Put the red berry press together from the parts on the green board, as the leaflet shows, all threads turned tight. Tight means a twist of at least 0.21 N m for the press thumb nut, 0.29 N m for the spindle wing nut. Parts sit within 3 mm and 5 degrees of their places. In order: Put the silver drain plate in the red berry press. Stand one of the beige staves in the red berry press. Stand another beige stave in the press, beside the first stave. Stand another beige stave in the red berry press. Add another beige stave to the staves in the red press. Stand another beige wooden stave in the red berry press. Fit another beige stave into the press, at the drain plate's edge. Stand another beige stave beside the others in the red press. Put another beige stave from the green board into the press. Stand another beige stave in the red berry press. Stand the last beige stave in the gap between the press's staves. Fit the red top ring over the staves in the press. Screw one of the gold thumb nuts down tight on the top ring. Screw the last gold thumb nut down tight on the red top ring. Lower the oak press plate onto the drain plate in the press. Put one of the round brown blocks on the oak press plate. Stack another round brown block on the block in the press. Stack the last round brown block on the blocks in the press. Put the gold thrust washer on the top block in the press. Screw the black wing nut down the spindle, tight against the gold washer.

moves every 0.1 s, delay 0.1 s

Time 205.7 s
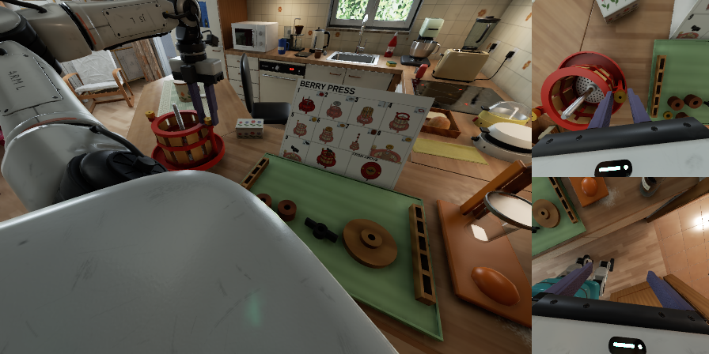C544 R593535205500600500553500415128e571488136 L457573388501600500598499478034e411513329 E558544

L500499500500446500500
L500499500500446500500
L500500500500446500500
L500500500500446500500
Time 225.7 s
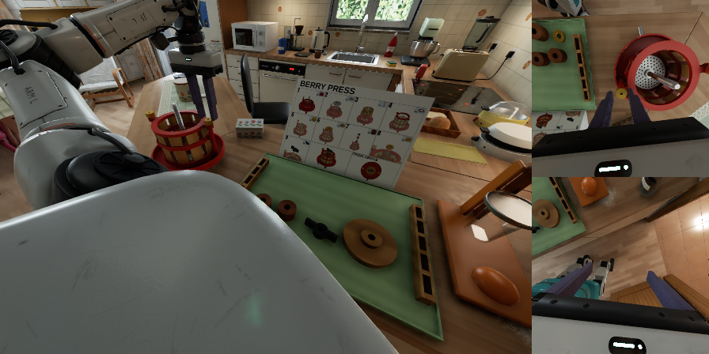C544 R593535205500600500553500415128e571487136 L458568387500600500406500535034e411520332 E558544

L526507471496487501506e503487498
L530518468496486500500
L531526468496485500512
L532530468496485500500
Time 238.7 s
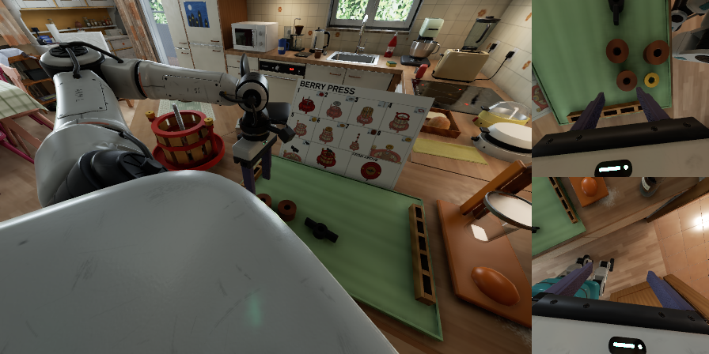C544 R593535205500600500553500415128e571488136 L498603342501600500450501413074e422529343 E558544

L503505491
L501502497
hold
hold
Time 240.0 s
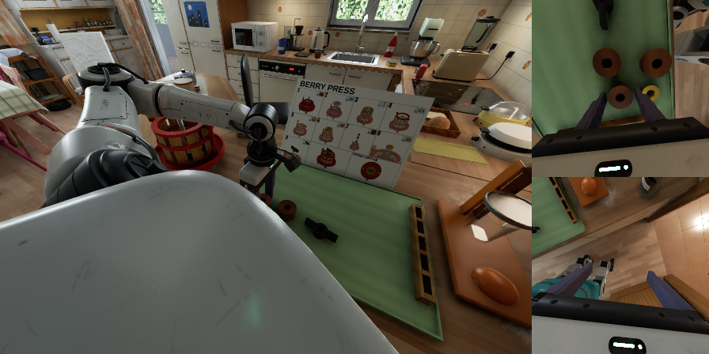C544 R593535205500600500553500415128e571488136 L499614337500600500448500414065e426535346 E558544

hold
hold
hold
hold
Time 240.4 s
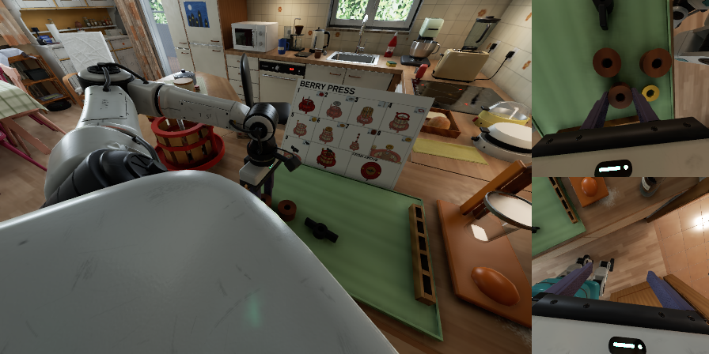C544 R593535205500600500553500415128e571488136 L499614337500600500448500414051e426535346 E558544

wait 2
L500490500
L498479502
L491468507
L484461513e480474484
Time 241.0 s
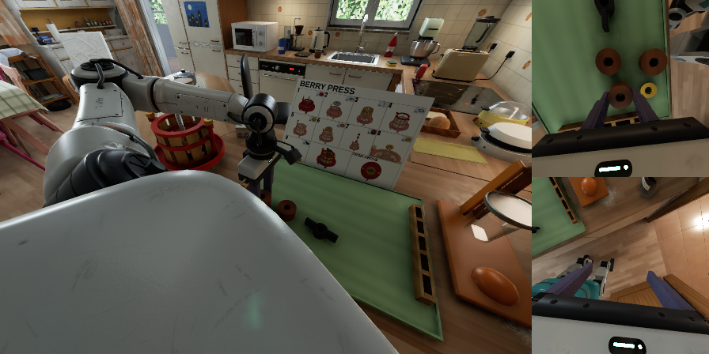C544 R593535205500600500553500415128e571488136 L499608338500600500448500414051e425533346 E558544

L477459519e476470477
L472461523e475471473
L468464525e477474471
L466467527e479480472
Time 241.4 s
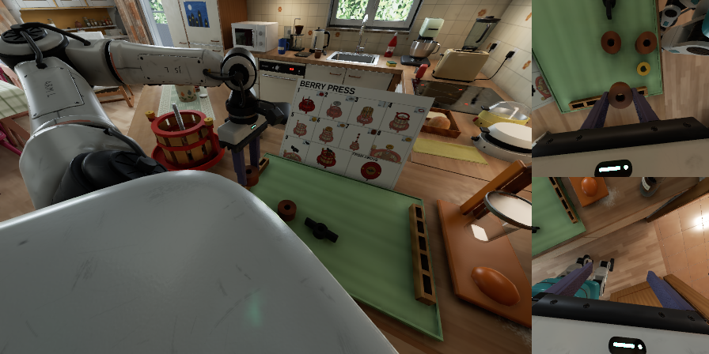C544 R593535205500600500553500415128e571488136 L488590347500600500448500414051e415521336 E558544

L465469528
L465471528
L465472529
L464472529
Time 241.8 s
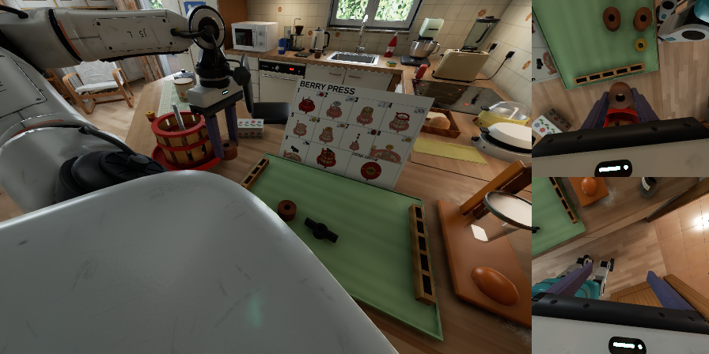C544 R593535205500600500553500415128e571488136 L473577359500600500448500414051e407514325 E558544

L464473530
L463474530
L463474530e501491495
L463475530e505484495
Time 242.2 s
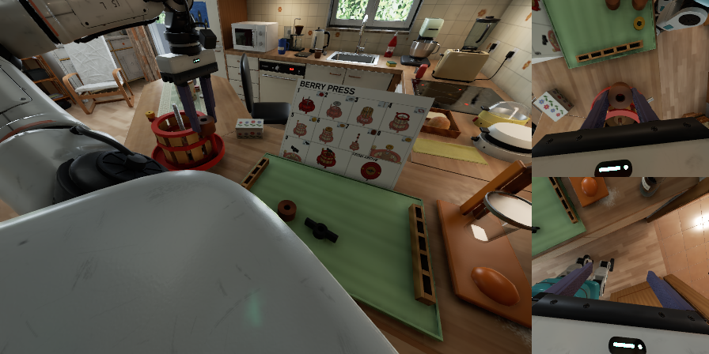C544 R593535205500600500553500415128e571488136 L457565372500600499448500414051e405512320 E558544

L463477531e509478496
L462479532e510484502
L463485531e511488506
L465492529e512491508
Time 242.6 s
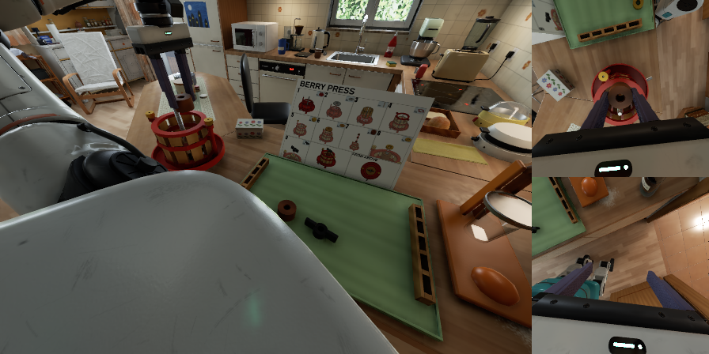C544 R593535205500600500553500415128e571488136 L441555385500600499448500414051e408505320 E558544

L473498523e509496508
L483503515
L492503508
L497501503
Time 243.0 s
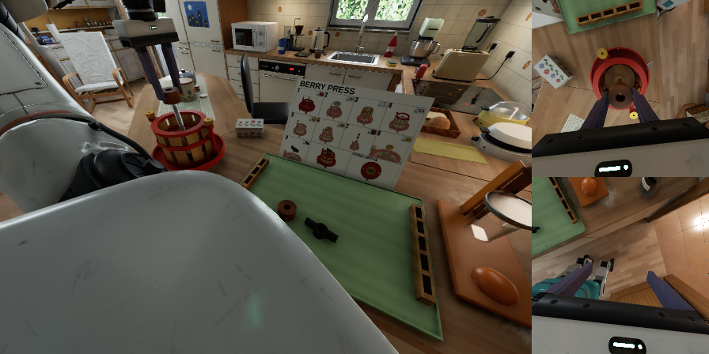C544 R593535205500600500553500415128e571488136 L430554394500600500448500414051e412503323 E558544

hold
hold
L501506500
L501511500
L501515500
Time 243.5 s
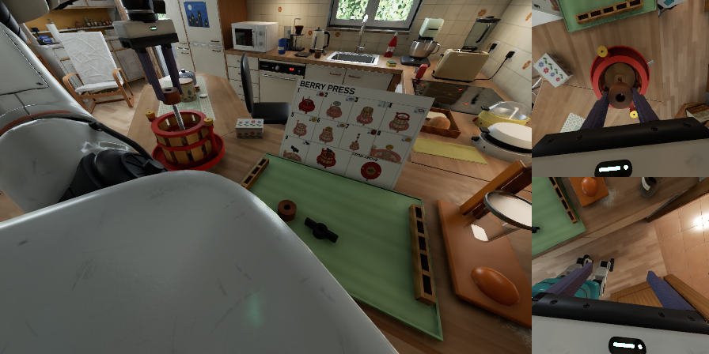C544 R593535205500600500553500415128e571488136 L430555394499600500448500414051e412503323 E558544

L500518500
L500526500
L500535500
L500541500
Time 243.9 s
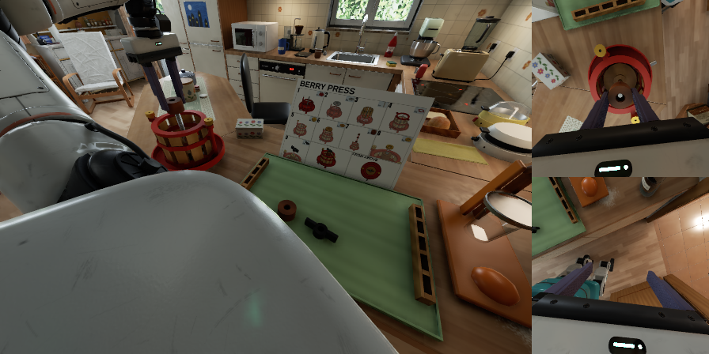C544 R593535205500600500553500415128e571488136 L430564394499600500448500414051e410506323 E558544

L500542500
L500539500
L500534500
L500525500
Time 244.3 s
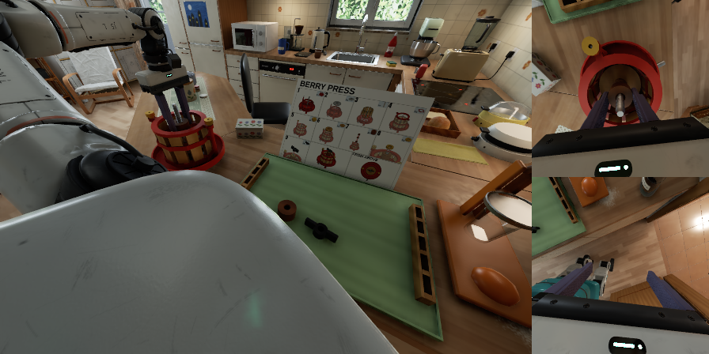C544 R593535205500600500553500415128e571488136 L430582394500600500448500414051e407510323 E558544

L500516500501500500511
L500508500
L500502500500500500500
hold
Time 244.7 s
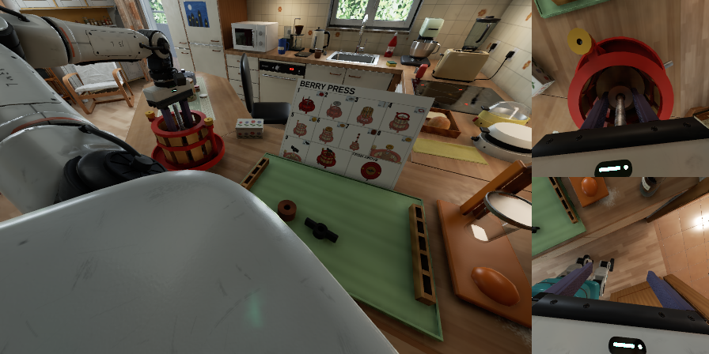C544 R593535205500600500553500415128e571488136 L430590394500600501448500414051e407512323 E558544

hold
hold
hold
hold
L500490500
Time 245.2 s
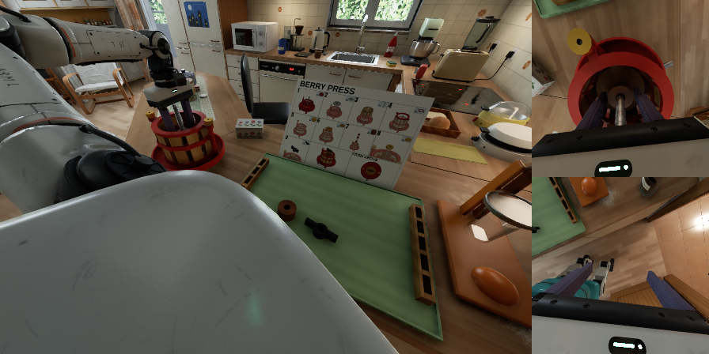C544 R593535205500600500553500415128e571488136 L430590394500600500448500414062e407512324 E558544

L500479499
L503469497
L509463494
L519463487
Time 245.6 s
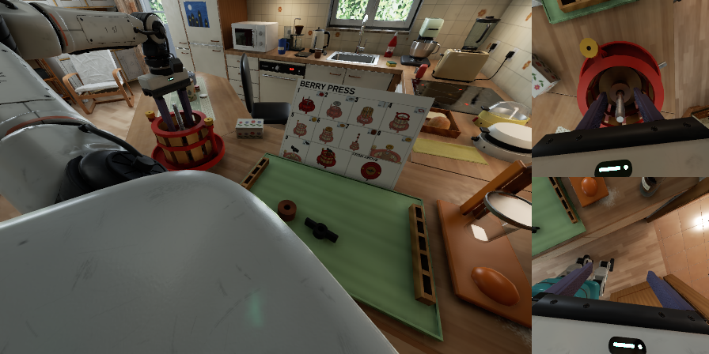C544 R593535205500600500553500415128e571488136 L431580393500600501448500414062e407510322 E558544

L528468479500500500503
L536478474
L540487471499500500506
L542496470
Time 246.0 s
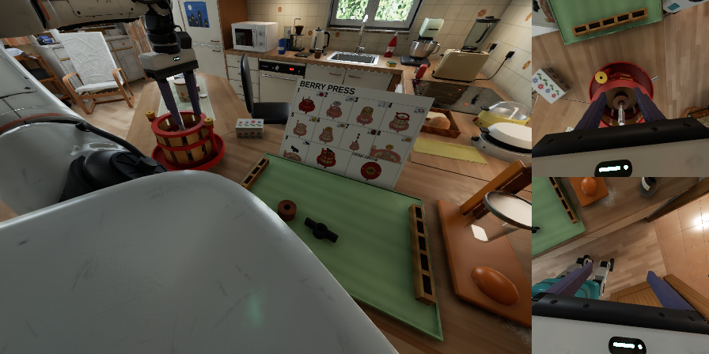C544 R593535205500600500553500415128e571487136 L444567384499600501448500414068e408504319 E558544

L542504470499500499503
L542511470
L541516471
L540521472
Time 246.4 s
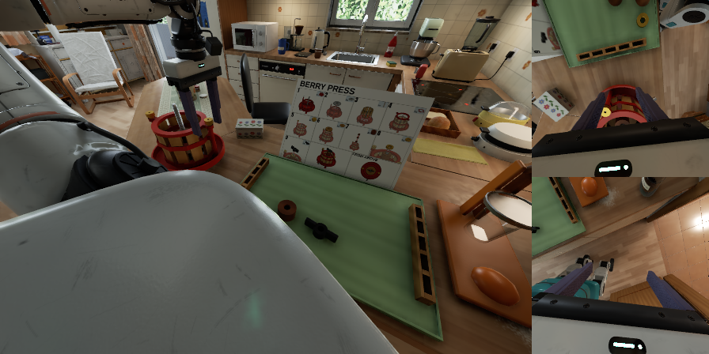C544 R593535205500600500553500415128e571487136 L462570371499600500448500414071e409502318 E558544

L539523472
L539525473
L539525473500500499503
L538526473
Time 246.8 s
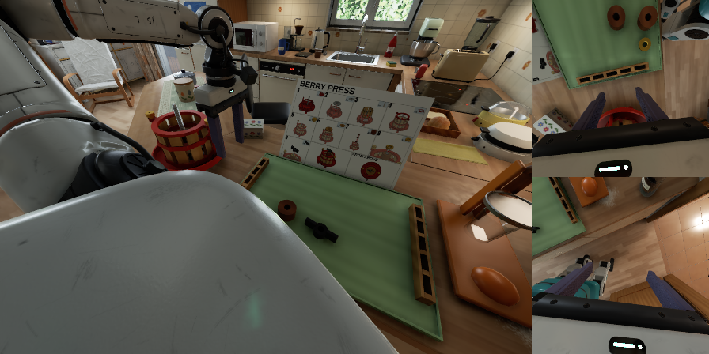C544 R593535205500600500553500415128e571487136 L479580359499600500448500414071e413503324 E558544

L538526473
L538525473
L537525474499501499500e524533535
L530521478e522539531
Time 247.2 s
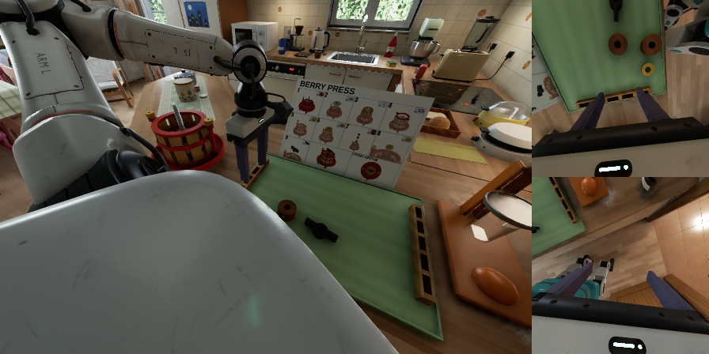C544 R593535205500600500553500415128e571488136 L496591347499600501448500414074e421508336 E558544

L523516484e519522520
L521513486500499499500e523492510
L523514484e531473506
L528518481e542469506
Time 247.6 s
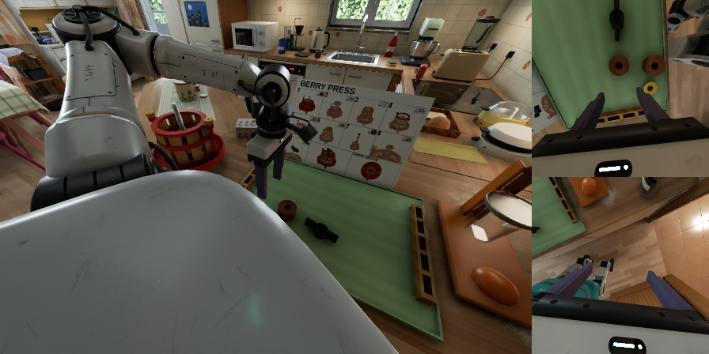C544 R593535205500600500553500415128e571487136 L506598339499600500449500414074e432516345 E558544

L529519481
L522515484
L514509490
L506503496
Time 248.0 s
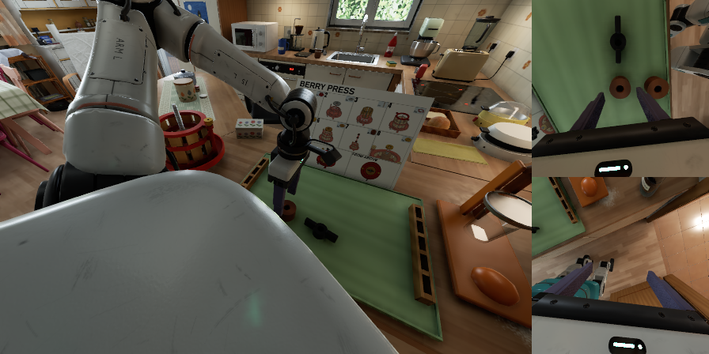C544 R593536205500600500553500415128e570488136 L516605331499600500448500414074e450505348 E558544

L502500499
hold
hold
L500509500500501500496
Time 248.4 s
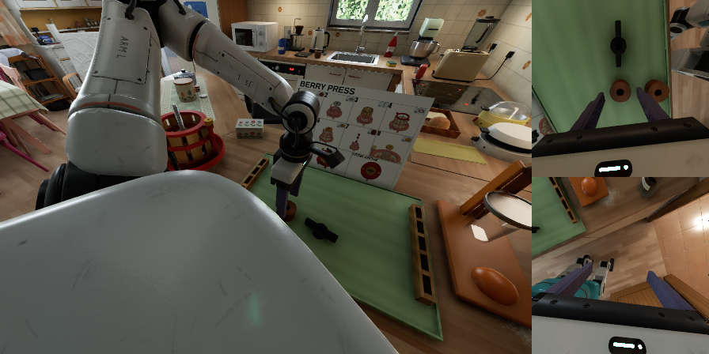C544 R593536205500600500553500415128e571488136 L517606331500600500449500414074e453504348 E558544

L500517500500501500490
L500519501
L500516501
L500510500
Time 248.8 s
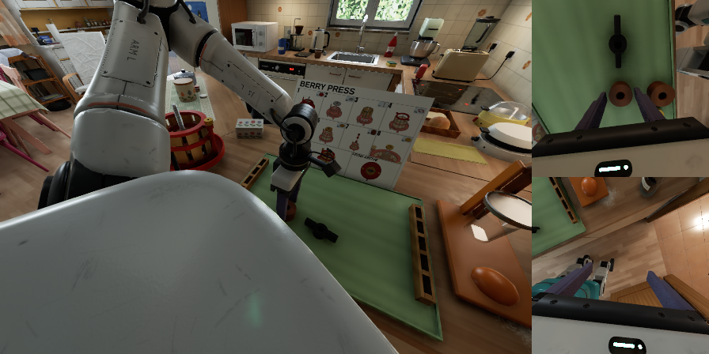C544 R593536205500600500553500415128e571488136 L517612331499600500448500415064e456505349 E558544

hold
hold
L500499500500500499477
hold
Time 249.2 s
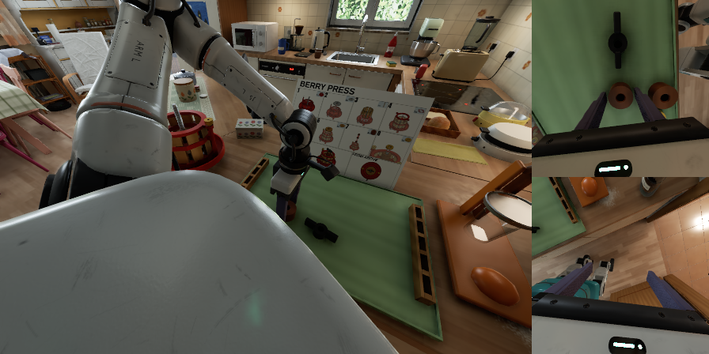C544 R593536205500600500553500415128e571488136 L517614331500600500448500415055e457506349 E558544

hold
hold
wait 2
L499490501
L497478503
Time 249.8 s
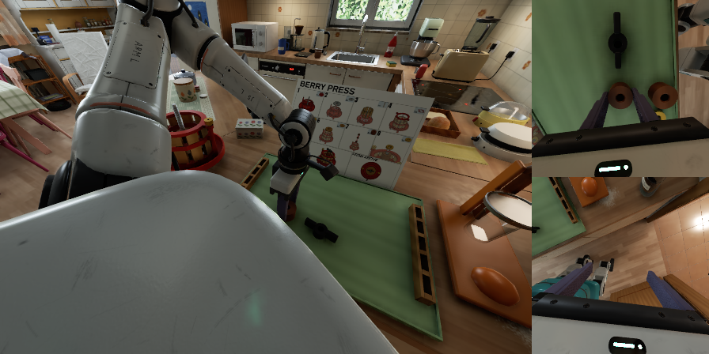C544 R593536205500600500553500415128e571488136 L517613331500600500448500415053e456506349 E558544

L489468508
L480463514
L476466517e455522494
L475472518e460533496
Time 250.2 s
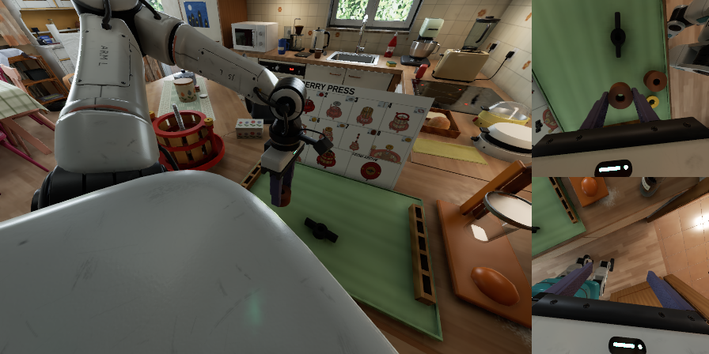C544 R593536205500600500553500415128e571488136 L512599335502600500448501415053e442508347 E558544

L475477518e468535496
L477481516e476517492
L478483515e481492486
L477484515e482476480
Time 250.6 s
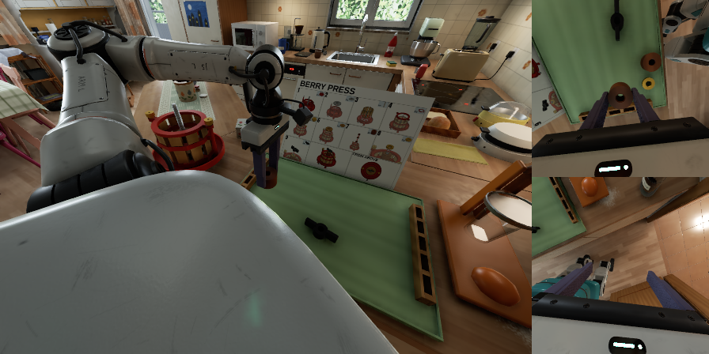C544 R593535205500600500553500415128e571488136 L502590342501600500447500415053e427521344 E558544

L475483517e481476477
L469479522e478478472
L463475527
L460474529
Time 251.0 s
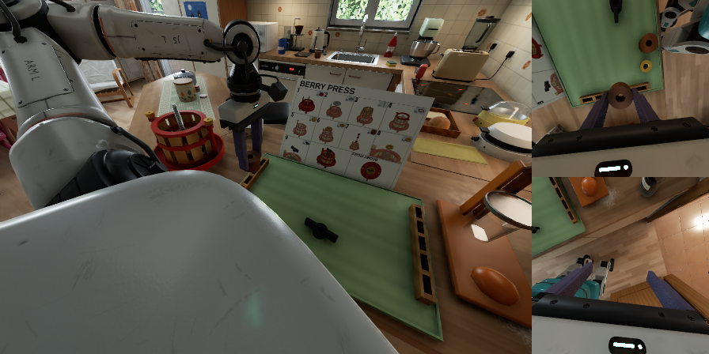C544 R593535205500600500553500415128e571487136 L490581351501600500448500415053e418510334 E558544

L459475529
L459476529
L460476530
L460477530
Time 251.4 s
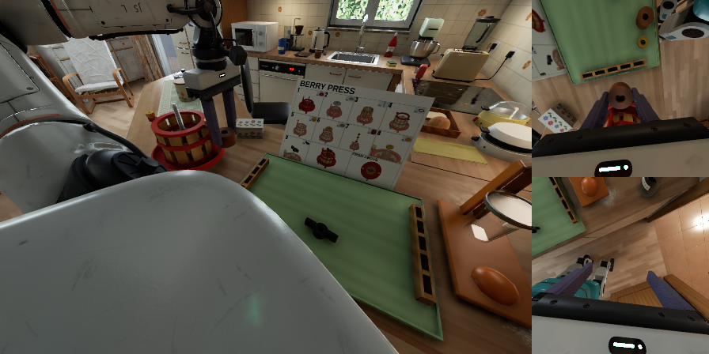C544 R593535205500600500553500415128e571488136 L472570364501600500448500415053e410506323 E558544

L459478530
L459478530
L459478530
L458480530
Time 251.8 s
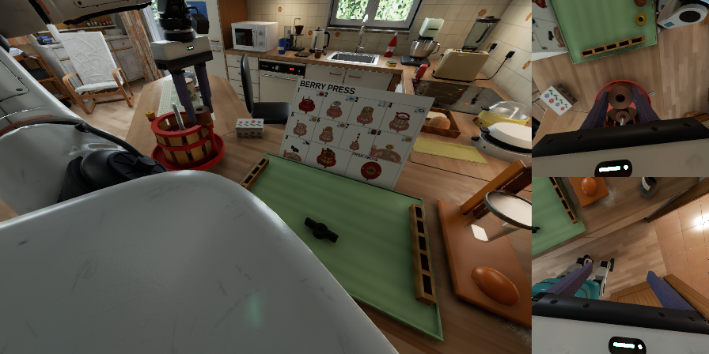C544 R593535205500600500553500415128e571488136 L454560377501600500448500415053e407506319 E558544

L459484530e508490503
L460490530e510489505
L465494527
L474500521
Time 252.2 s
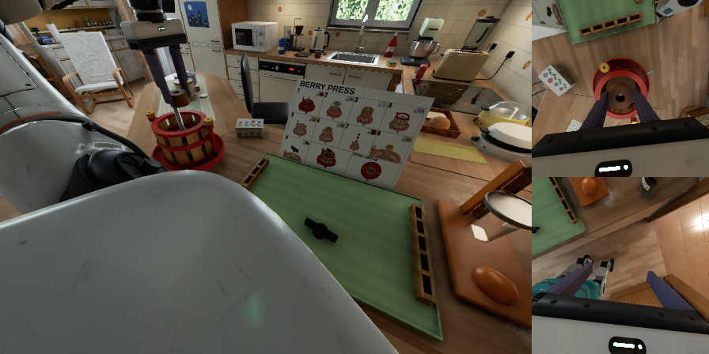C544 R593535205500600500553500415128e571488136 L436554390501600500448500415053e410503321 E558544

L484503514
L493502506
hold
hold
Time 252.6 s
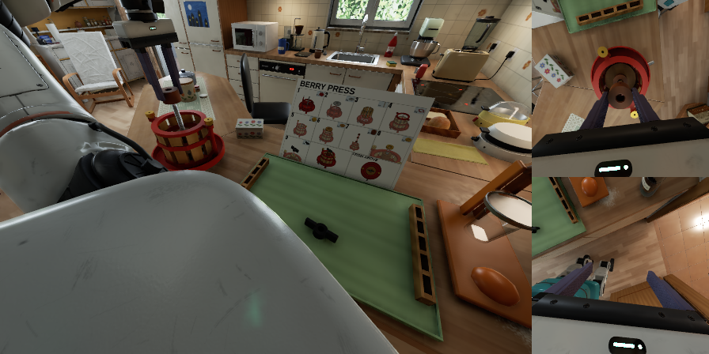C544 R593535205500600500553500415128e571488136 L430554394500600500448500415053e412504324 E558544

hold
L501505500
L501511499
L501515499
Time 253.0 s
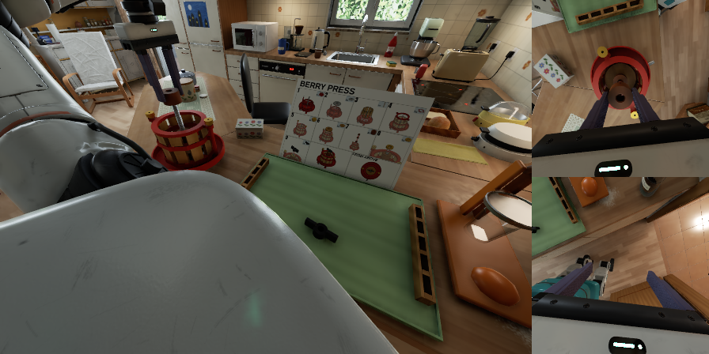C544 R593535205500600500553500415128e571488136 L430556394500600500448500415053e411504323 E558544

L500519500
L500528500
L500536500
L500538500
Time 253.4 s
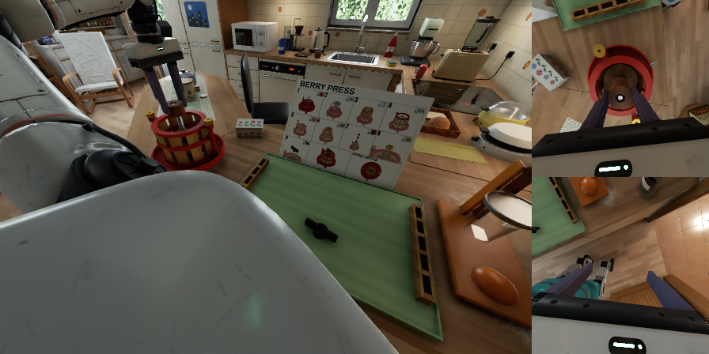C544 R593535205500600500553500415128e571488136 L431567394500600500448500415053e409507323 E558544

L500535500
L500526500
L500517500501500501510
L500509500
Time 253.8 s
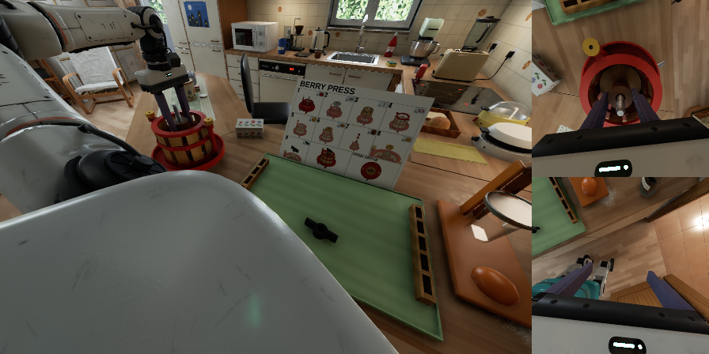C544 R593535205500600500553500415128e571488136 L430580394500600500448500415053e407511323 E558544

hold
hold
hold
hold
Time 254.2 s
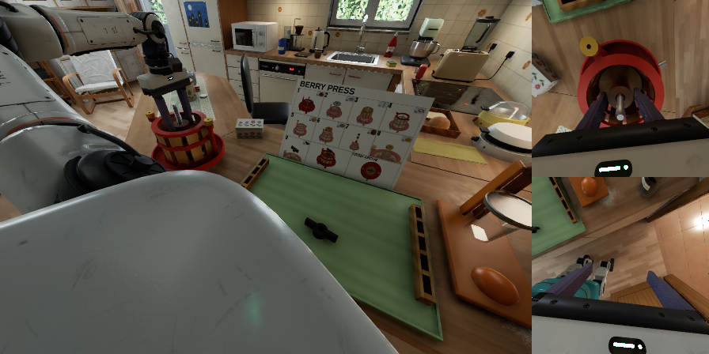C544 R593535205500600500553500415128e571488136 L430582394499600501448501415063e407511323 E558544

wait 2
L500490500
L500481499
L504477497499501499500
L509477494499502499500
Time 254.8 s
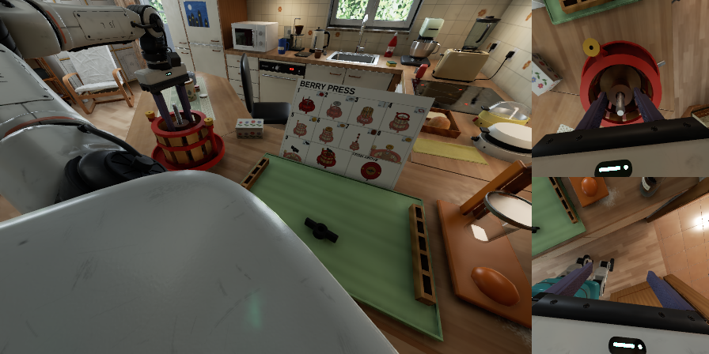C544 R593535205500600500553500415128e571488136 L431577394500600501448501415063e407510322 E558544

L520479486499505498500
L532482478498508497503
L539487472497510497500
L541494468497511497506
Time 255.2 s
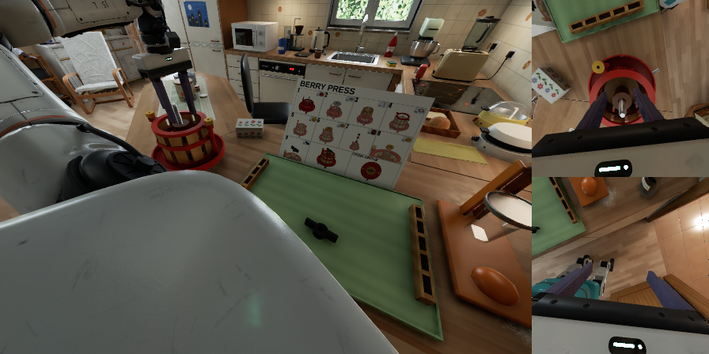C544 R593535205500600500553500415128e571488136 L439568388503600499442501419063e407507320 E558544

L541502467496512496500
L540509466496512495504
L539515466496511496500
L537519465496510496500
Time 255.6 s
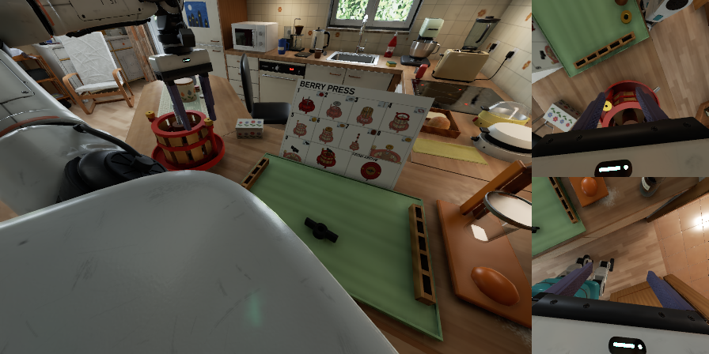C544 R593535205500600500553500415128e571488136 L457568374507600494428500430071e406508319 E558544

L535521465496511496500
L533522464495511497500
L532523463495510497500
L531524463496510497503
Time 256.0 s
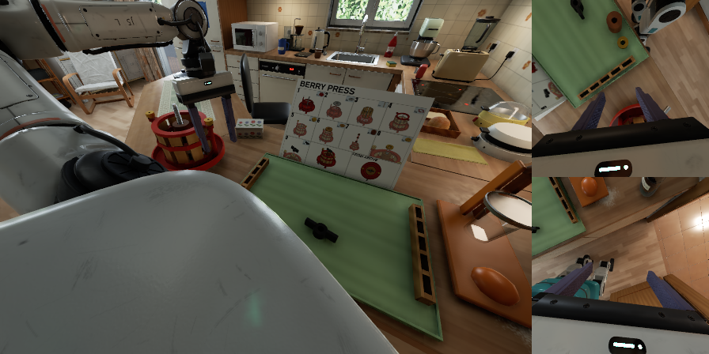C544 R593535205500600500553500415128e571488136 L472577358509599487418500443071e406510321 E558544

L530523462496511497500
L528523462495511497500
L527523461495510497500
L526523460496510498500
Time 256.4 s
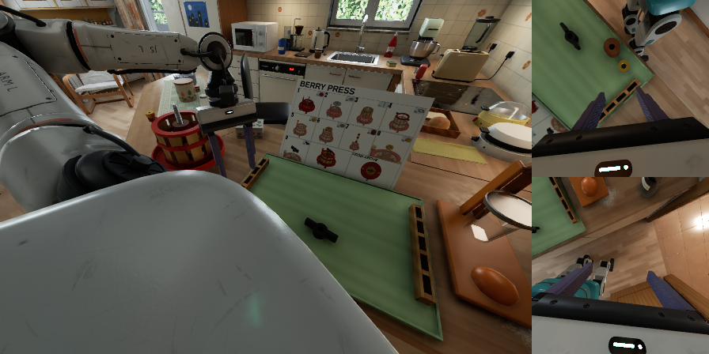C544 R593535205500600500553500415128e571488136 L485588342510597479410500457074e409514327 E558544

L525523459496510498500
L524522459495510498500
L522521461496509498500
L519519465496508499500
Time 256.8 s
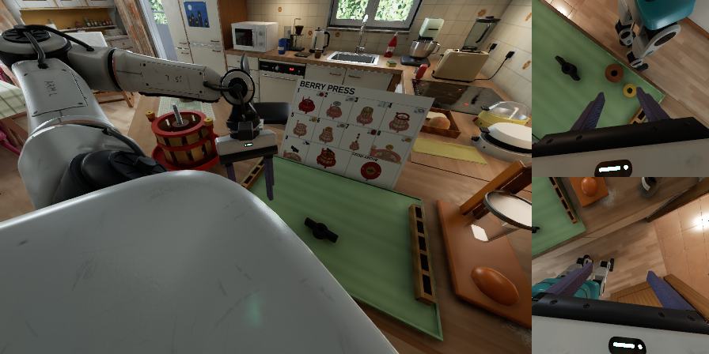C544 R593535205500600500553500415128e571488136 L496598324508596472404500471074e416522337 E558544

L514514473497507499500
L509509482498505499500
L504504491
hold
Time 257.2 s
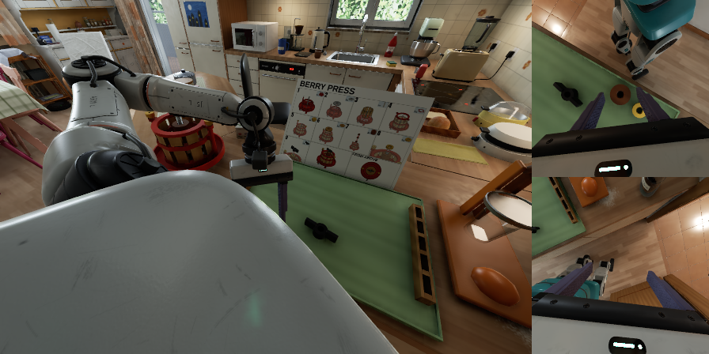C544 R593535205500600500553500415128e571488136 L502604311506594467402500481074e424533345 E558544

hold
L500509500500500500496
L500517500500500500490
L500519500
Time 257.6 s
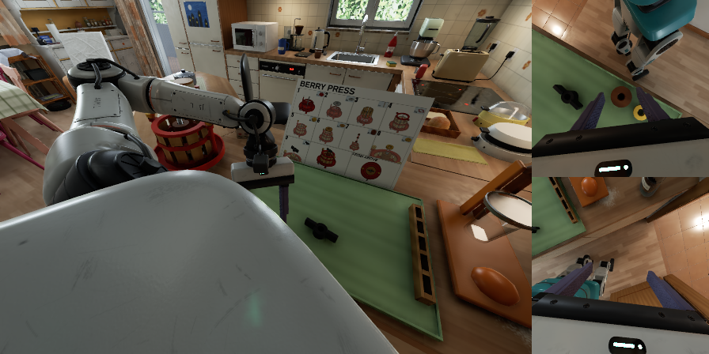C544 R593535205500600500553500415128e571488136 L502606311506594467402500482074e424533345 E558544

L500516500
L500510500
hold
hold
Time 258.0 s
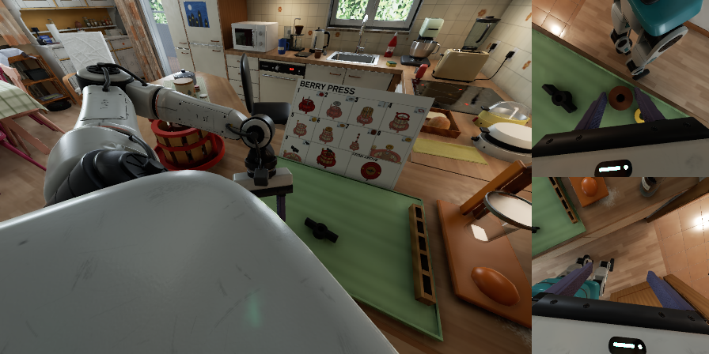C544 R593535205500600500553500415128e571488136 L502613311506594466402500482064e425535346 E558544

L499500500500500500477
hold
hold
hold
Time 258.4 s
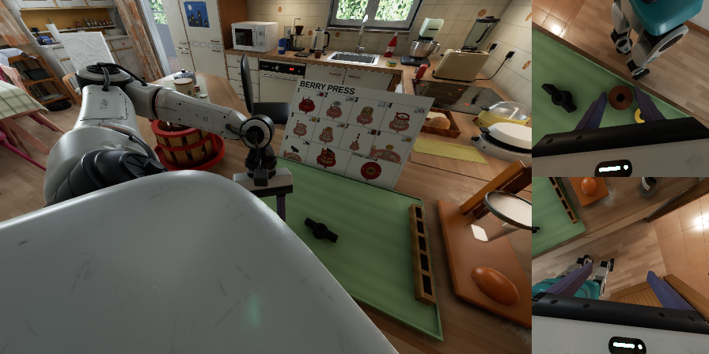C544 R593535205500600500553500415128e571488136 L502613311506594467402500482064e425535346 E558544

hold
hold
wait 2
L500490500
L500480501500499500500
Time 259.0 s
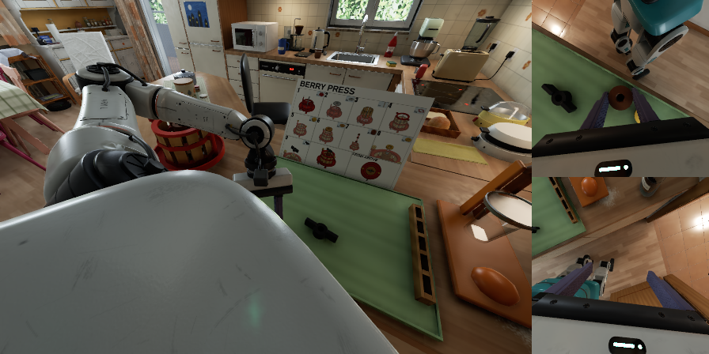C544 R593535205500600500553500415128e571488136 L502613311506594467402500482052e425535346 E558544

L497471508500497500500
L492466517500494500500
L487465527500491500500e476471478
L482467533499488500500e475473473
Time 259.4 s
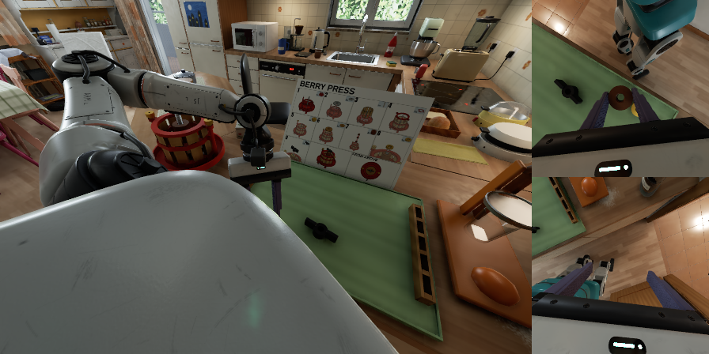C544 R593535205500600500553500415128e571488136 L501601315508594467403500477052e421528342 E558544

L480471537499486500500
L478474538500486500500
L476475539500485501500
L475476539500485501500
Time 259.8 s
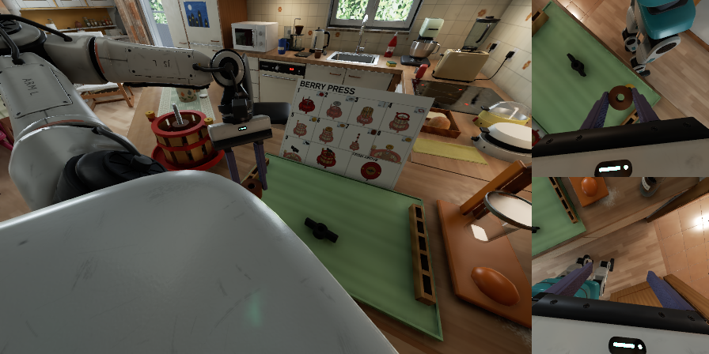C544 R593535205500600500553500415128e571488136 L492588330515594469409501458052e410517330 E558544

L474478539501485500500
L473479538501484500500
L471479538500484501500
L470479537500484501500
